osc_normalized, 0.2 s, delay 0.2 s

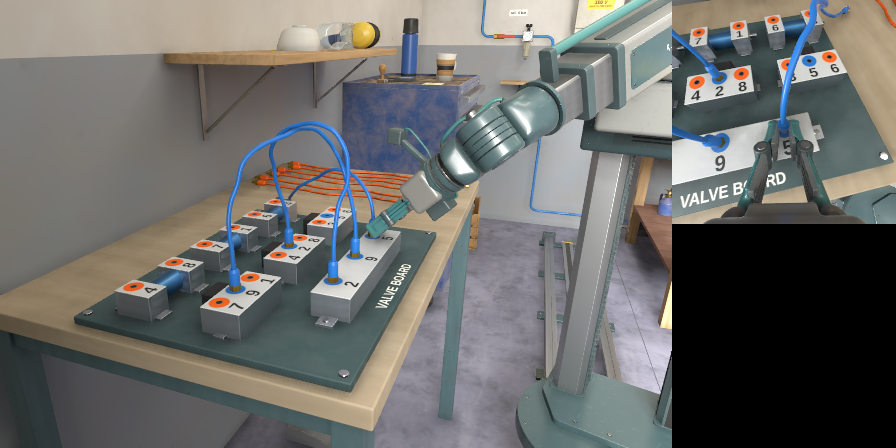R 517 -362 70, 5 -72 -69, -100 -8 0, 12. Base. Camera 1192 42 355, -76 -55 -34, -59 81 0

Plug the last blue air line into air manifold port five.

[0.000, 0.003, 0.000, 0.000, 0.000, 0.000, 0.50, 0.000, 0.000, 0.000]
